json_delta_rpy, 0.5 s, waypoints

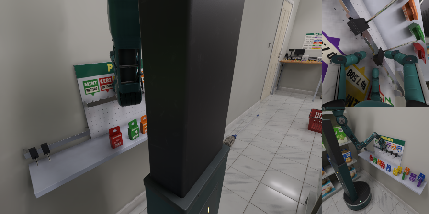R 489 -249 244, 29 -3 -96, -38 91 -15, 52, tips 0 -34 152, 30 17 153, -30 17 153. Base. Camera -264 277 508, 61 -70 -38, -76 -65 -3

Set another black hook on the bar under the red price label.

{"arm": {"position": {"x": -27.7, "y": 22.3, "z": 44.5}, "rotation": {"roll": 0.4, "pitch": 0.4, "yaw": 0.0}, "thumb": {"thumb_x": 0.0, "thumb_y": 0.1, "thumb_z": 0.0}, "index": {"index_x": 0.0, "index_y": -0.3, "index_z": 0.1}, "middle": {"middle_x": 0.0, "middle_y": 0.3, "middle_z": -0.5}}}
